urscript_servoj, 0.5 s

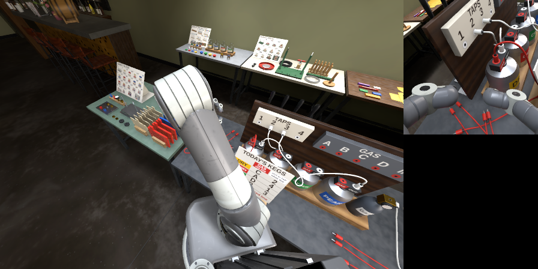R joints -38 32 -25 103 -77 97 -146, 550 -80 1154, -9 -90 -42, -91 25 -34, 28, tips 0 -27 158, 30 125 157, 0 25 160, -30 125 157. Torso joints 804. Base. Camera 15 142 1669, 62 -12 -77, -19 -98 0
servoj([-0.6683, 0.5549, -0.4423, 1.8001, -1.3398, 1.6969, -2.5484])
rq_move(207)
set_thumb([0.000, -0.027, 0.158])
set_index([0.030, 0.125, 0.157])
set_middle([0.000, 0.025, 0.160])
set_ring([-0.030, 0.125, 0.157])
set_torso([0.804])
set_base([0.000, 0.000, 0.0000])

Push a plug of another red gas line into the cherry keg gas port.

servoj([-0.5997, 0.6519, -0.4249, 1.7521, -1.2631, 1.6014, -2.2310])
set_middle([0.000, 0.025, 0.159])
set_base([0.000, 0.000, 0.0001])
